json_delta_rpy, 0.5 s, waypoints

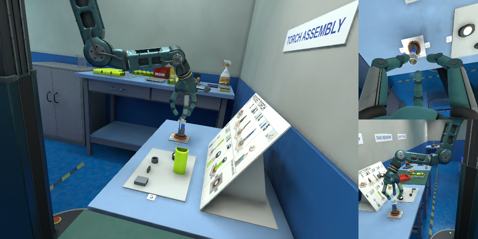R 491 -21 127, -1 0 -100, -95 -31 0, 44, tips 0 -30 152, 26 15 152, -26 15 153. Base. Camera 197 -768 361, 34 89 -31, 94 -32 11

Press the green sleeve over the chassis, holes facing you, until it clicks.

{"arm": {"position": {"x": -66.1, "y": -187.0, "z": -7.2}, "rotation": {"roll": 0.0, "pitch": 0.1, "yaw": 0.0}, "thumb": {"thumb_x": 0.0, "thumb_y": -0.2, "thumb_z": 0.0}, "index": {"index_x": 0.4, "index_y": 0.2, "index_z": 0.0}, "middle": {"middle_x": -0.4, "middle_y": 0.2, "middle_z": 0.0}}}
